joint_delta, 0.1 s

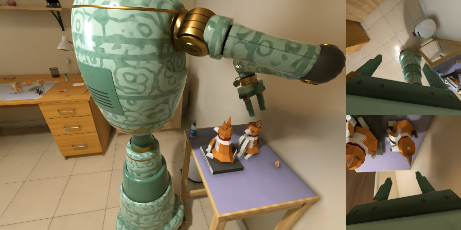R joints 51 78 -72 132 106 -136 37, 273 -435 263, -9 -50 -86, 93 -36 11, 64. L joints 65 41 -51 103 136 -151 113, 454 241 365, 0 0 -100, 0 -100 0, 110. Torso joints 479. Base. Camera -434 -483 606, 70 48 -53, 58 -81 3

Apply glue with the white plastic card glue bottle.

R659385316536677310771500 L500500501500500500499500 B500500500
